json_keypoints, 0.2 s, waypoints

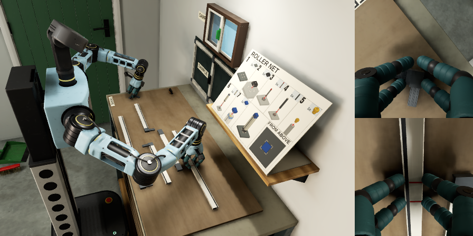R 530 -244 28, 0 0 -100, -100 1 0, 21, tips 18 -19 130, 19 18 130, -19 18 130, -19 -19 130. L 392 433 34, -26 22 -94, 64 77 0, 3, tips 19 11 128, 19 -8 127, -19 -19 130, -19 18 130. Base. Camera 122 -1026 937, 30 74 -60, 94 -34 6
{"right": {"points": [530.3, -244.1, 148.3, 550.5, -244.2, 28.3, 509.9, -243.9, 28.3], "thumb": [18.4, -19.1, 129.7], "index": [18.6, 17.7, 129.9], "middle": [-18.6, 18.0, 129.9], "ring": [-18.6, -18.7, 129.6]}, "left": {"points": [423.4, 407.0, 146.4, 399.7, 442.0, 33.6, 385.1, 424.5, 33.5], "thumb": [18.9, 11.4, 128.5], "index": [18.6, -7.7, 126.8], "middle": [-18.6, -18.8, 130.1], "ring": [-18.6, 18.3, 130.1]}, "base": [0.0, 0.0, 0.000]}

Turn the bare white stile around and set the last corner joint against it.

{"right": {"points": [525.5, -243.7, 176.1, 538.1, -243.8, 56.1, 512.5, -243.7, 56.2], "thumb": [18.4, -14.1, 128.3], "index": [18.6, 8.5, 127.0], "middle": [-18.6, 8.6, 127.0], "ring": [-18.6, -8.9, 126.6]}, "left": {"points": [423.6, 407.0, 154.7, 399.9, 442.3, 41.9, 385.1, 424.6, 41.8], "thumb": [19.0, 11.9, 128.0], "index": [18.6, -8.0, 126.7], "middle": [-18.6, -7.6, 126.6], "ring": [-18.6, 8.0, 126.7]}}
